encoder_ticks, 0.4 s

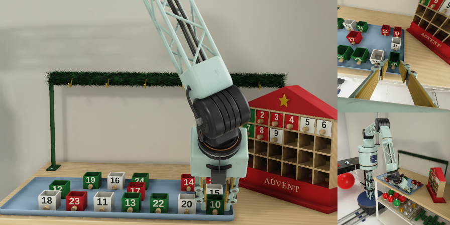R joints 23 74 78 47 58 32, 862 -132 48, 1 67 -74, 100 -2 0, 43. Torso joints 341. Base. Camera 796 -1362 448, -4 99 -15, 100 4 1
2315,2885,2932,2582,2710,2407,43,341,0,0,2048

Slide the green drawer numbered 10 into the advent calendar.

2319,2843,2950,2572,2725,2431,33,341,0,0,2048
